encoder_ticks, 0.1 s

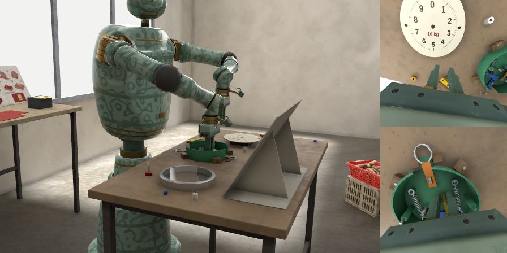R joints 82 21 -108 100 96 -84 107, 407 -69 24, -1 -1 -100, 1 -100 1, 17. L joints 85 46 -99 125 103 -97 114, 367 174 106, 0 1 -100, 6 -100 -1, 22. Torso joints 343. Base. Camera 987 -1523 458, -41 89 -21, 91 42 2
2985,2291,819,3181,3144,1095,3264,17,3018,2572,918,3466,3219,943,3342,22,343,0,0,2048

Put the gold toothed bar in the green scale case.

2991,2293,820,3189,3150,1091,3269,17,3018,2572,918,3466,3219,943,3342,22,343,0,0,2048
